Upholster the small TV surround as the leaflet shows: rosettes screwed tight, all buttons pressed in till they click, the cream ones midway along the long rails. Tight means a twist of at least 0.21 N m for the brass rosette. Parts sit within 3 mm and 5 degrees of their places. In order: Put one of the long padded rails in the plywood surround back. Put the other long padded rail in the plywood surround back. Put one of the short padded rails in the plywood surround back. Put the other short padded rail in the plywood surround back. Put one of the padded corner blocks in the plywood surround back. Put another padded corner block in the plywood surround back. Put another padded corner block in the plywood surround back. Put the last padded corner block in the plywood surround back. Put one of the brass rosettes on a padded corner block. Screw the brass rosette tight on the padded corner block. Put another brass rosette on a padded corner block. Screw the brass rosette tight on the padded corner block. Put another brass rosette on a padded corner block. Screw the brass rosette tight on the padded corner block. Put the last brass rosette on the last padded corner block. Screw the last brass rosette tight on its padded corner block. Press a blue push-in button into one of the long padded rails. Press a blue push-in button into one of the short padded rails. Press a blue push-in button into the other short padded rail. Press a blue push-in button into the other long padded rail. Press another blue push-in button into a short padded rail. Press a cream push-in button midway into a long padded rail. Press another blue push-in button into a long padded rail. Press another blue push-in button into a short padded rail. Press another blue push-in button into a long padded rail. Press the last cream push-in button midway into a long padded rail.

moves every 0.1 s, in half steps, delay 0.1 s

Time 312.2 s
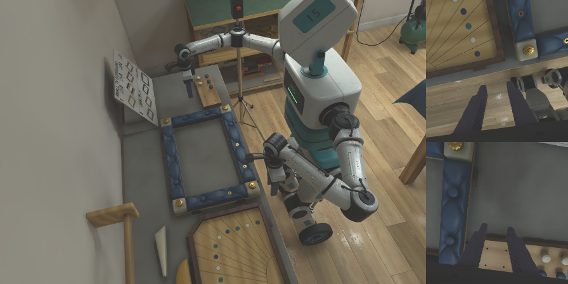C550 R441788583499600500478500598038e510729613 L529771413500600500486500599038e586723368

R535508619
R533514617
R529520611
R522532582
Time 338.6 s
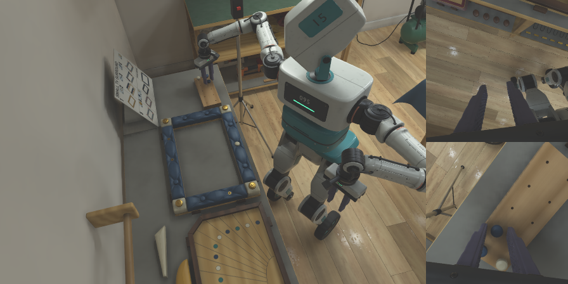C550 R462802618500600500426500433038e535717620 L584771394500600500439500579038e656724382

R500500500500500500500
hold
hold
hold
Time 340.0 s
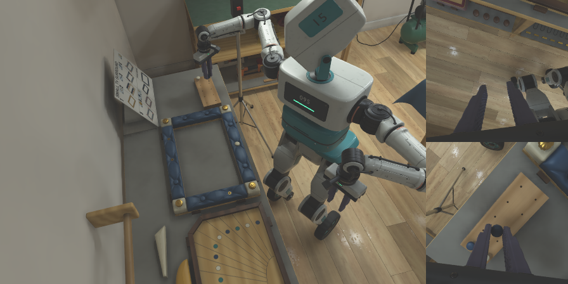C550 R464783599500600502434501425022e536712619 L584771394500600500439500579038e656724382

R516496376496480500500e461510495
R516496376498480500500e449508492
R516496376498480498500e435508487
R516496376498480498500e422512480
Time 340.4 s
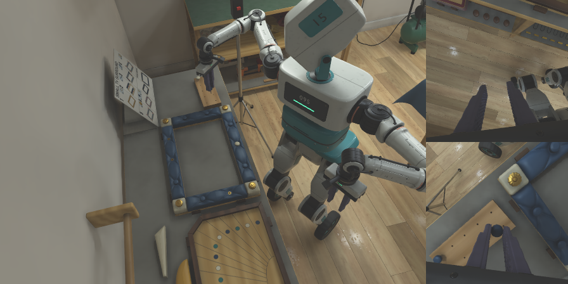C550 R467782575499600501444501417022e529713618 L584771394500600500439500579038e656724382

R514498376498480500500e413516473
R514498378498480500500e402522460
R516500378498480498500e398532452
R516502378498480498500
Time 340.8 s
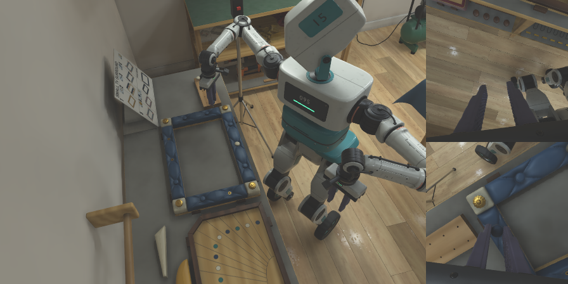C550 R471781545499600501460501409022e503719609 L584771394500600500439500579038e656724382

R514502378498480500500
R514502378498480500500
R516504378498482500500
R516506376500482500500
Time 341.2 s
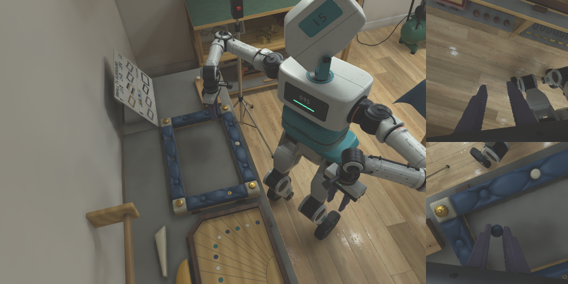C550 R474782521500600500472500404022e486726594 L584771394500600500439500579038e656724382

R514506376500480500500e433534373
R516506378498480500500e451522372
R516506378498480500500e464516377
R516508378498480500500e474496382
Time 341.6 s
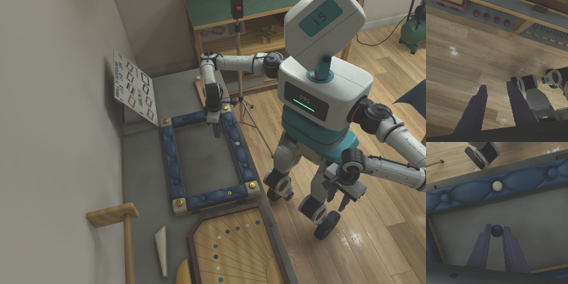C550 R478783491500600501488501401022e469734559 L584771394500600500439501579038e656723382

R514506376498480500500e486494381
R514506376496480502500e498498380
R516510378496480502500e508500383
R514510378496480500500
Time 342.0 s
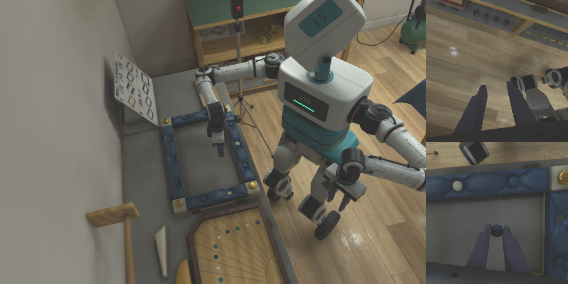C550 R481785464500600501503501400022e468733532 L584771394500600500439501579038e656724382

R514510378498480500500
R512508385498480500500
R510506407496484502500
R504506433496488502500
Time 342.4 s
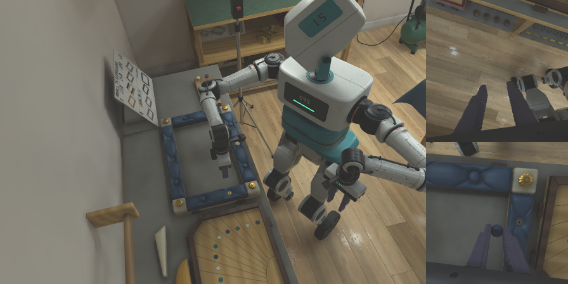C550 R484787441500600502516502401022e473733513 L584771394500600500439501579038e656724382

R501504464
hold
hold
hold
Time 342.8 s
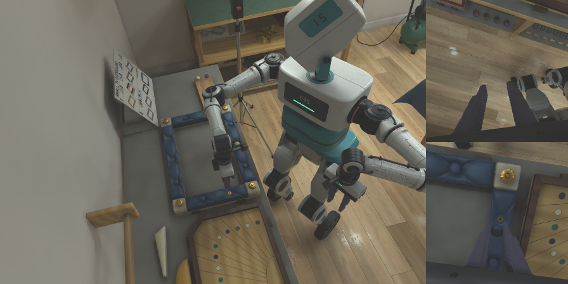C550 R485787432499600500521500402022e476732505 L584771394500600500439500579038e656724382

hold
hold
R507516493
R515532489500500498500
